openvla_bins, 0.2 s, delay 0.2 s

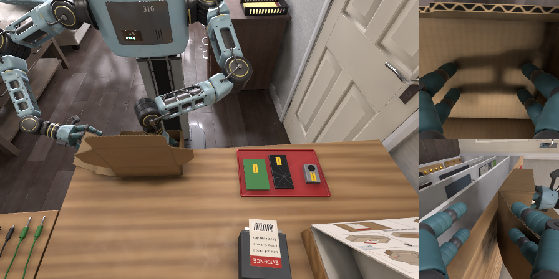R -436 10 825, 94 28 21, 34 -58 -75, 51, tips 19 -34 131, 19 34 131, -19 33 131, -19 -34 131. L -179 58 789, 0 61 79, 100 -4 4, 76, tips 19 46 131, 19 -46 131, -19 -46 131, -19 46 131. Base. Camera 1478, 0 -61 -79

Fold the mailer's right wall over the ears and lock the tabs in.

141 123 122 128 130 126 117 128 128 128 128 128 128 128 129 128 128 128 128 128 128 128 128 128 128 165 128 128 128 128 128 128 128 128 128 128 128 128 128 128 128
